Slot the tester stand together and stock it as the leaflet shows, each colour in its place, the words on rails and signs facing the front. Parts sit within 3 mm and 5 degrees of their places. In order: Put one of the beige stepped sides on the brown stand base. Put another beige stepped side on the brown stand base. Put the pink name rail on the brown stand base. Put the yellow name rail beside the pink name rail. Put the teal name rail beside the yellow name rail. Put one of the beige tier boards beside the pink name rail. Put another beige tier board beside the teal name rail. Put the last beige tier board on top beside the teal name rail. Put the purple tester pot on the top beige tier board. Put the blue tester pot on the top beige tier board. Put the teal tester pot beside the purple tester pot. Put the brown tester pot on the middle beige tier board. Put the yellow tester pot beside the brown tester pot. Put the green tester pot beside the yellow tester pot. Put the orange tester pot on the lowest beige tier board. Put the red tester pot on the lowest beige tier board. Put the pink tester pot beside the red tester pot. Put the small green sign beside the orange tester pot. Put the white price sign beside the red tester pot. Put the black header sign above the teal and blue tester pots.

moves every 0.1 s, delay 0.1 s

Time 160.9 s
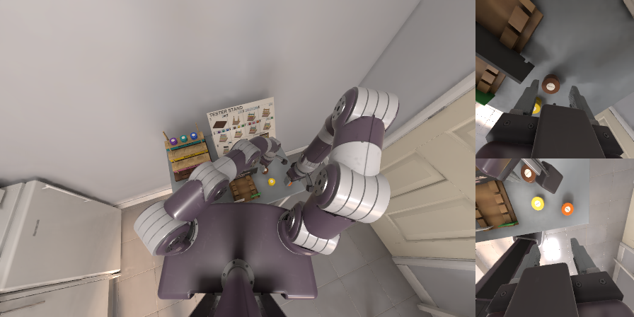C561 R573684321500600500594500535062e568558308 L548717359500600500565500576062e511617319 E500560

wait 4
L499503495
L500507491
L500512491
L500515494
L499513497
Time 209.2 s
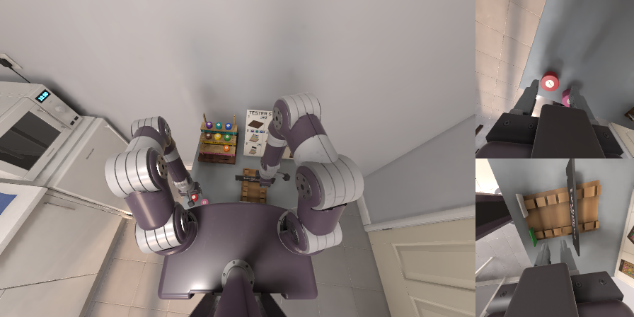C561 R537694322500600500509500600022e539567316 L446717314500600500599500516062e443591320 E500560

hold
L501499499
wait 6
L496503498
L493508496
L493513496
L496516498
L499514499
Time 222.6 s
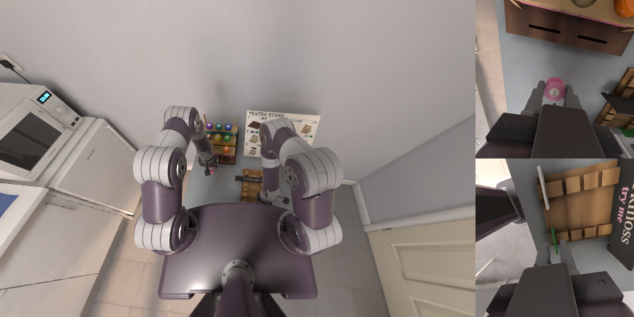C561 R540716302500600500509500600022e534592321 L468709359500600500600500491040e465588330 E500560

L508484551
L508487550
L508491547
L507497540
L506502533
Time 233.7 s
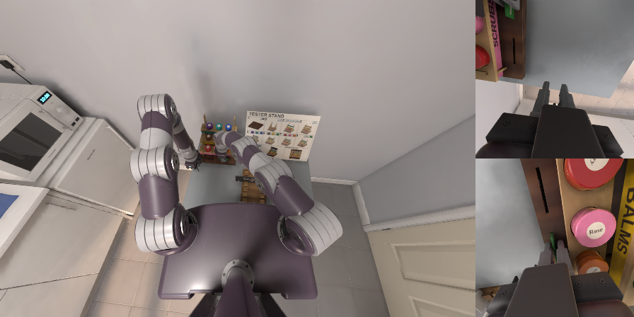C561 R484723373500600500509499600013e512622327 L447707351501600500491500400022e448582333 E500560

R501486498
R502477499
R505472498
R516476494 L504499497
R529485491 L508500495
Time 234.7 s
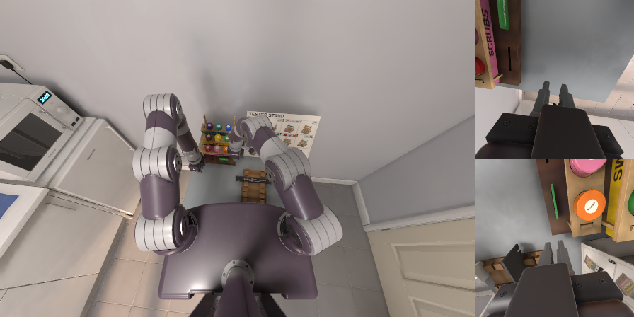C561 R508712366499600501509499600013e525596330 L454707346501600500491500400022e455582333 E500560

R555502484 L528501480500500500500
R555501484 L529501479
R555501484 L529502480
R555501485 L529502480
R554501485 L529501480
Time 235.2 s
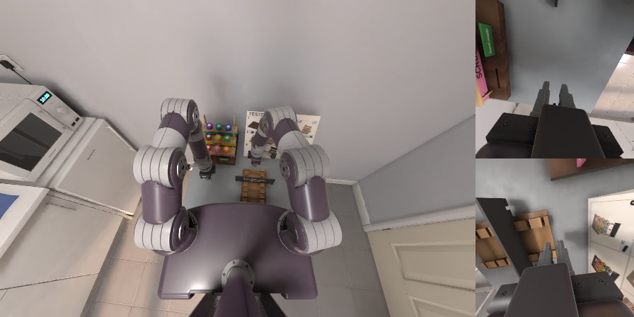C561 R536713359499600501509499600013e543591332 L469709336500600500491500400022e469583327 E500560

R552501485 L530501480
R549502486 L529502481
R541502489 L529502481
R531503491 L529501481
R518505495 L529501481
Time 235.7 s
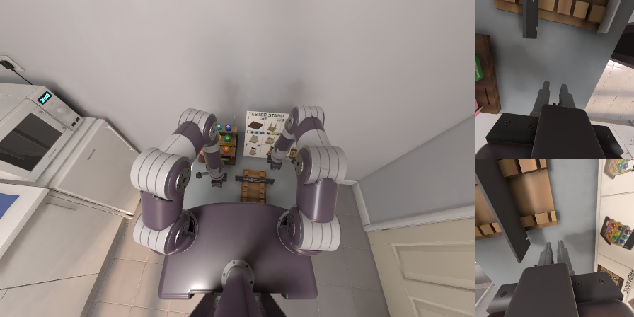C561 R560714352499600501509500600013e559590332 L484711326500600501491501400022e482584318 E500560

R508507497 L528502481
L528502480
R500501499 L528502480
L527502481
Re500501501 L527502482e520504480
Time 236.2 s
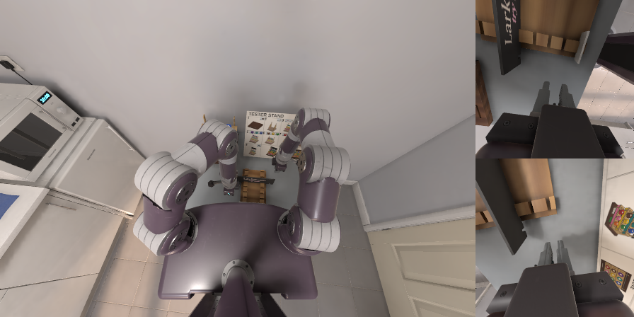C561 R563717352500600500509500600013e561592332 L501712314500600500491500400022e495586308 E500560

L526502482e521503482
L525501483500500500500
L521501487
L517503490
L512503493
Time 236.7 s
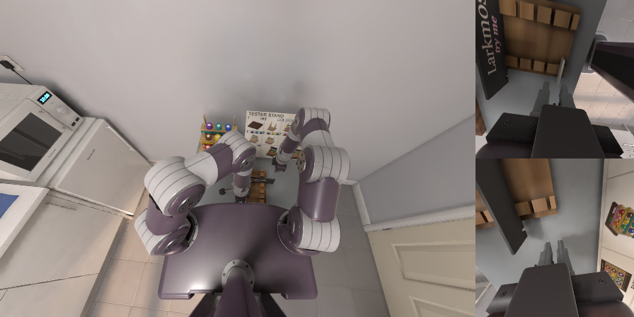C561 R563716352500600500509500600013e561591332 L512713307500600500491500400022e505587301 E500560

L508503494
L505504496
L503504498
L501503499
hold
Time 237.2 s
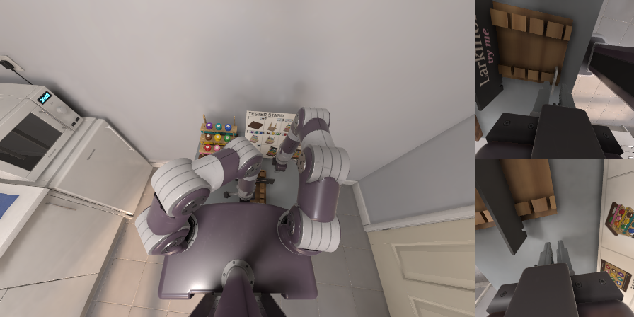C561 R563716352500600500509500600013e561591332 L515716305500600500491500400022e507589299 E500560

hold
hold
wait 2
R498499500
R497499500
L498499499
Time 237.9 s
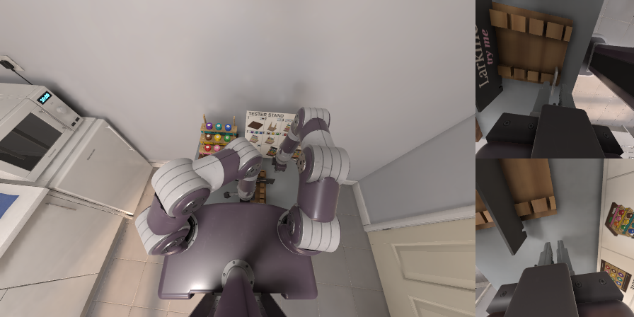C561 R563716352500600500509500600013e560591332 L515716305500600500491500400022e507589299 E500560

hold
hold
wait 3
L500505500
L501510500
L500514500
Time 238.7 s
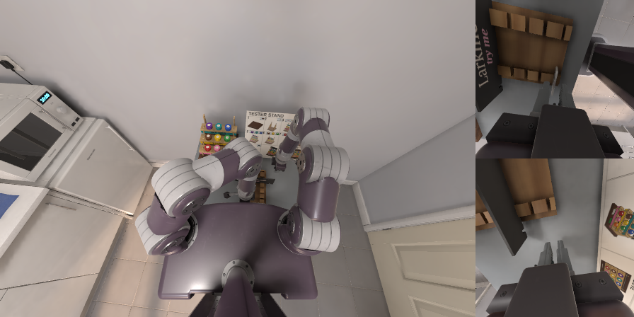C561 R563716352500600500509500600013e561591333 L515718305500600500491500400022e508591300 E500560

L500516499
L500513499
L499508499
hold
L499501500
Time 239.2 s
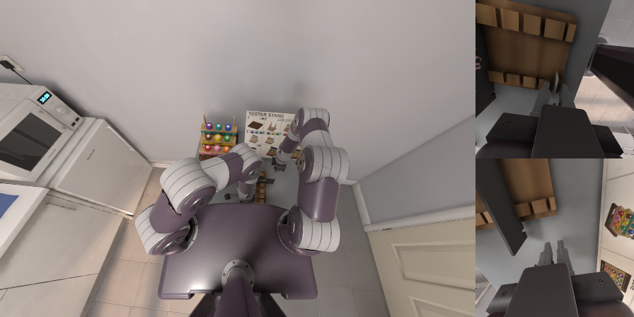C561 R563716352500600500509500600013e560591332 L515724305500600500491500400022e508597300 E500560

hold
L500499499500499500478
hold
L499499499
hold
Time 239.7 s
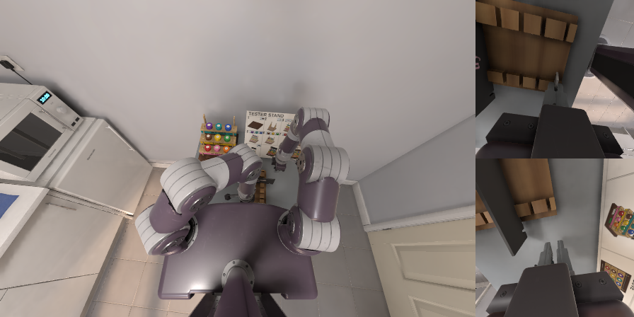C561 R563716352500600500509500600013e560591332 L515724305500600500491500400003e508597300 E500560

hold
hold
L500498499
L500493499
L498488500
L494486506
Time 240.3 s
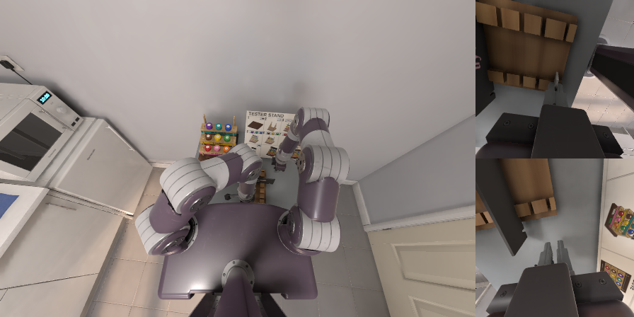C561 R563716352500600500509500600013e560591332 L515721305500600500491500400003e508595300 E500560

L489487512
R499499499 L486491515
L485494516e485496512
L485496516
L484496518
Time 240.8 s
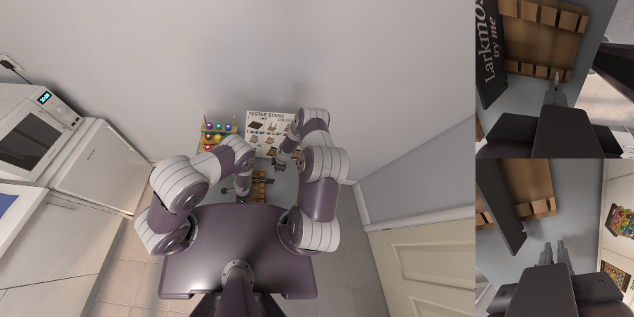C561 R563716352500600501509500600013e561591332 L509716313500600500491500400003e501590305 E500560

L479497525
L472498534
L467498541
L465497545
L464497545501499500500
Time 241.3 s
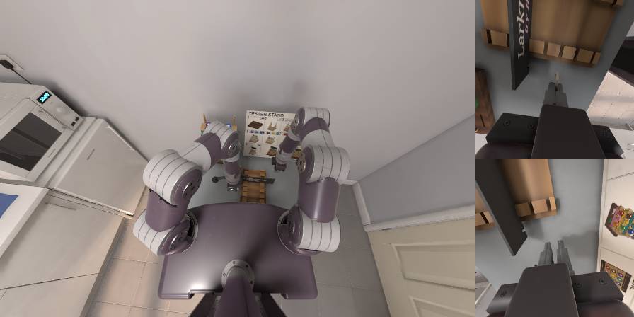C561 R563716352500600501509500600013e561591332 L496715329500600500491500400003e487590318 E500560

L463497544501499500500
L463498543
L464498545
L464498545501499501500
L464498545501498501500
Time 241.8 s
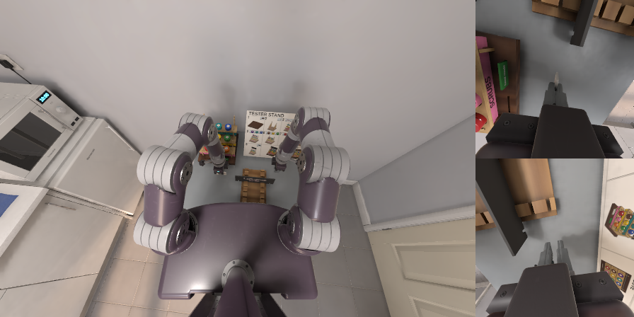C561 R563716352500600501509500600013e561591332 L476714354501600500493500400003e470593327 E500560

L465497543501498501500
L468497540
L473499533
L479501525
L488504515
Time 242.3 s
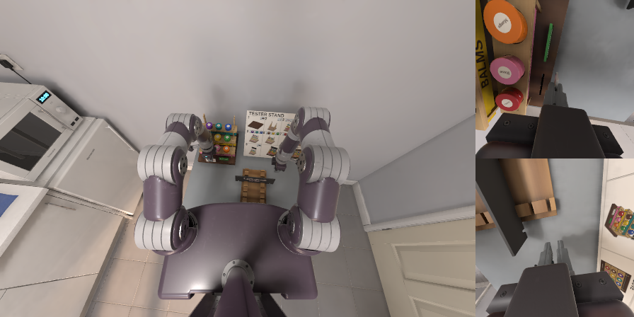C561 R563716351500600501509500600013e561591332 L461714373500600500494500400003e459600332 E500560

L495506507500501500500
hold
L500501500
L500499499501500500500
L500499499
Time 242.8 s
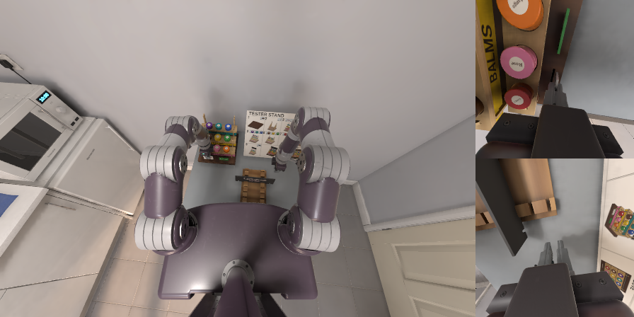C561 R563716351500600500509500600013e561591332 L459716375500600500493500400003e458603333 E500560

hold
hold
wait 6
L500500501
L501502503
L501502504500501500500
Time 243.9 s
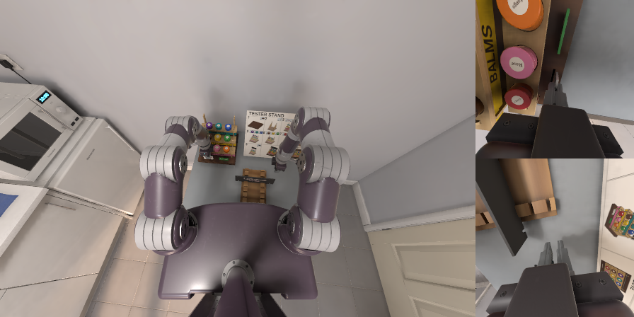C561 R563716351500600500509500600013e561591332 L460716376500600500493500400003e459603334 E500560

L501502503500502500500
L500501501500502500500
L500501499
hold
L500501499
